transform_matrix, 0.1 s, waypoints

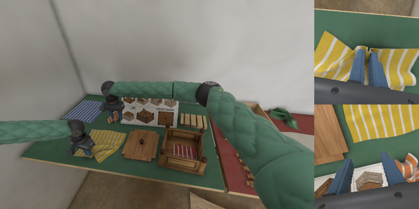R 793 166 152, 0 0 -100, 28 96 0, 47. L 635 328 36, 0 0 -100, 42 91 -1, 8. Camera 152 -6 719, 79 -10 -60, -13 -99 0
right matrix: -0.959 0.283 -0.004 0.793 0.283 0.959 -0.004 0.166 0.002 -0.004 -1.000 0.152; gripper: 0.047
left matrix: -0.908 0.418 -0.004 0.635 0.418 0.908 -0.004 0.328 0.002 -0.006 -1.000 0.036; gripper: 0.008

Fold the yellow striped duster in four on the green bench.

right matrix: -0.963 0.270 0.002 0.805 0.270 0.963 -0.001 0.208 -0.002 0.000 -1.000 0.133
left matrix: -0.925 0.379 -0.005 0.628 0.379 0.925 -0.006 0.326 0.002 -0.007 -1.000 0.035; gripper: 0.004
